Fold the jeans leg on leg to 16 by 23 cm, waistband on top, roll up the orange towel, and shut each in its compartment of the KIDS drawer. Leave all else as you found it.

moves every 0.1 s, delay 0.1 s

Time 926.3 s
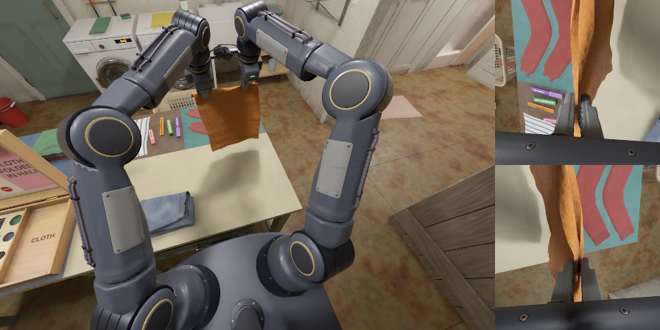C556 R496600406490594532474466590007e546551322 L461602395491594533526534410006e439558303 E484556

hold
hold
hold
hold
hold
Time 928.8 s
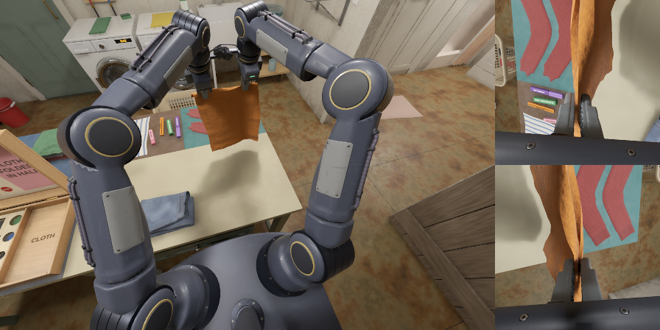C556 R496600406490594532474466590007e546551322 L461602395491594533526534410006e439558303 E484556

hold
hold
R499504503 L498504503
R497511507501499500500 L496511507
R497518509 L495518509
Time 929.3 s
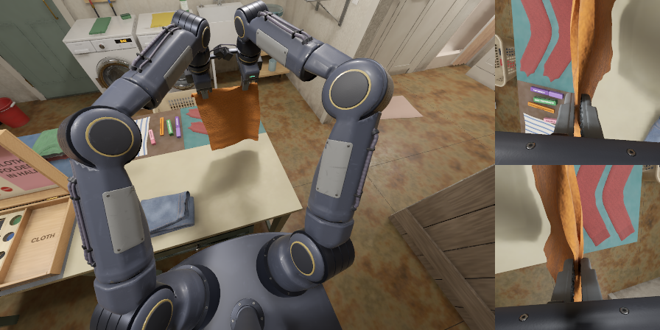C556 R496601407490594533474466590007e546551323 L460602396491594533526534410006e439559304 E484556

R498520506 L496521506
R501521496 L500521496
R504520486 L503519486
R506518478 L505517478e488490489
R507517475 L506518474
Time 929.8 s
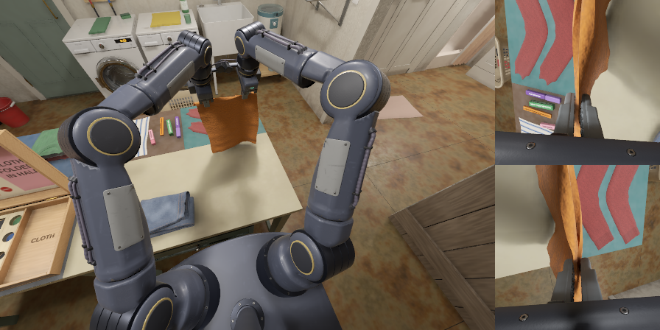C556 R496612407490594533474466590007e547552323 L460613396491594533526534410006e437559303 E484556

R507516475 L506517475
R507516476499500499500 L506516476499499500500
R507515476 L506515476498499499500
R507515476499500499500 L507515475498500499500
R507515476499500500500 L506514476498500500500
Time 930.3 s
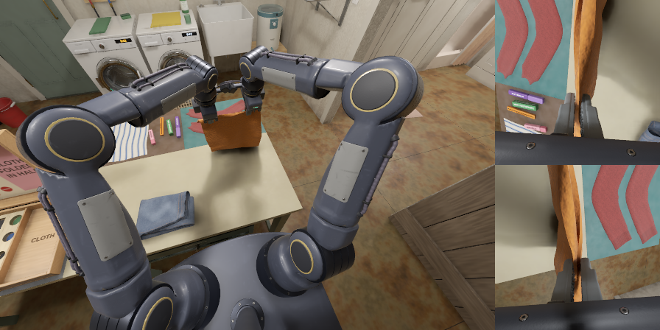C556 R499621394491594532474467591007e553547316 L463622384491594532527533410006e432553297 E484556

R507516475498499500500 L506514476498500500500
R506516476 L506515477
R506517477499500499500 L506517477499500499500
R506517478499500499500 L506517477498500499500
R506517478499500499500 L506518478
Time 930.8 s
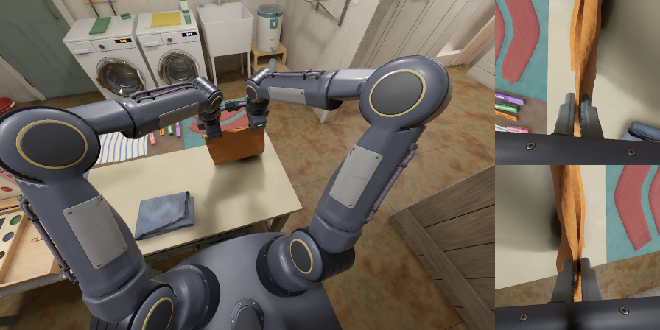C556 R503630382491595530473469591007e557544311 L467631372492595529527531409006e431550292 E484556

R507518478499500499500 L506518478499500500500
R506518478498499499500 L505518478499500500500
R506519478 L505518478498500499500
R506518479499500500500 L505518479
R506519478499500500500 L506519478498500500500
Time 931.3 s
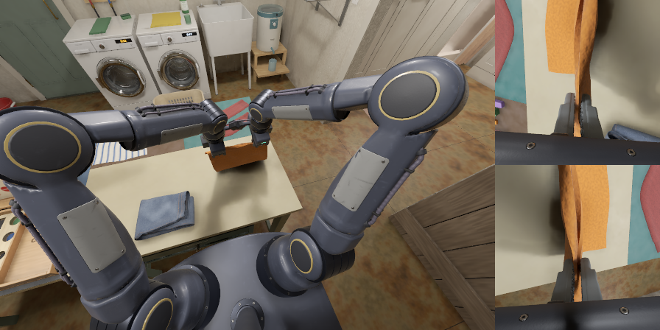C556 R506640371492596527473472592007e558543308 L470641361492596527527528408007e432548290 E484556

R506519479498500499500 L506519479
R506520478 L506520479499500500500
R505519479 L505519479499500499500
R506519478499500499500 L505519478498500499500
R506519478498499499500 L505518478498500499500
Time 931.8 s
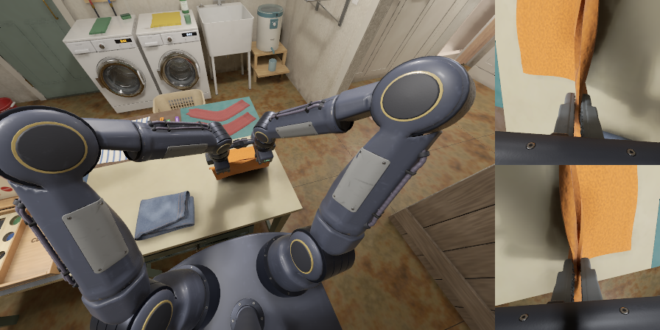C556 R509651360493596525473474593007e558543307 L473652350493597525527526407006e434548290 E484556

R506519478497499499500 L506518478498500499500
R506519478497500499500 L506518478497500499500
R506519478497500499500 L505519478497500500500
R506519478497500499500 L506519478497500500500
R506519478497500499500 L506519478497500499500
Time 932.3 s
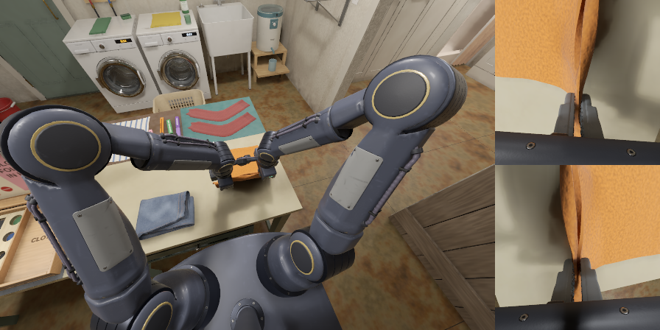C556 R513662349494598521473478594007e556543308 L476662339494598520527521406006e438549292 E484556

R506519477497499499500 L505519478497500499500
R506520478497500499500 L505519479498500499500
R506520479497500499500e489506514 L506518479498500499500
R506520479497500499500 L506519478497500499500
R506520479496500498500 L505519479496500499500
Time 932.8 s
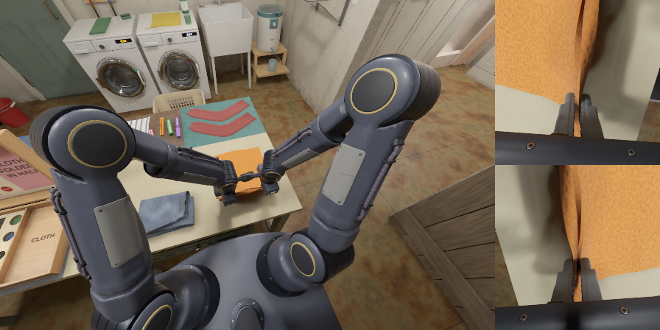C556 R516673338495599516472483595007e551545314 L480673328496599516528516405006e444551295 E484556

R506521478493500497500 L505520478493500498500
R506521478491500497500 L506520479491500497500
R505517482491500498500 L505516483491500497500
R503513486493500498500 L503511487493500498500
R502507492 L502505492
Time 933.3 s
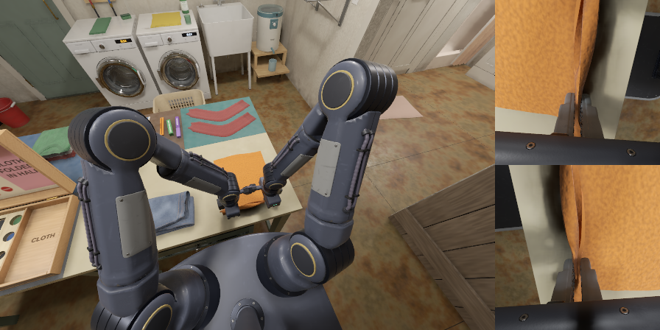C556 R519683328499600504472496596007e545550322 L483683318499600503528503404006e447557302 E484556

R500502496498500499500
R500500498
R500500499
hold
hold
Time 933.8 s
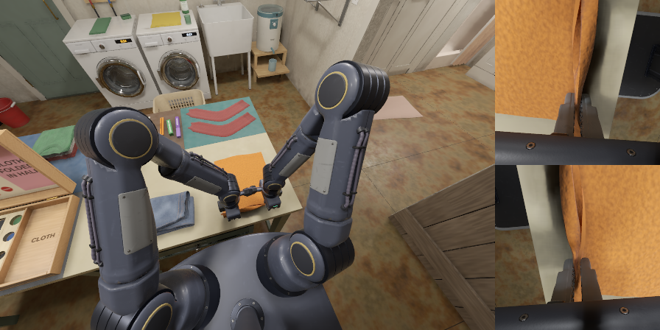C556 R519685326500600501472499596007e544552325 L483684316500600500528500404006e446558303 E484556

L499500499
hold
R500501499
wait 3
R500501498 L500500499
R500502497 L500502498499500500500
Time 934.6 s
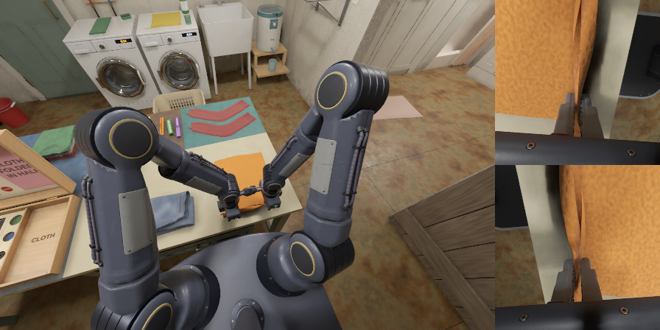C556 R519685326500600501472499596007e544552325 L483685316500600500528500404006e446558303 E484556

R500503496 L500504498
R500504496 L501504498
R500504496499499500500 L501503498
L500502498
L500501498
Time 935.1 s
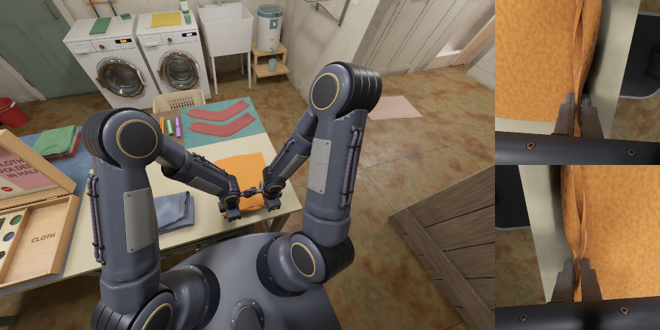C556 R520686325500600500471500596008e542553326 L484687316500600499528500404006e447559304 E484556

hold
R500502498
hold
hold
R500499499500500500500
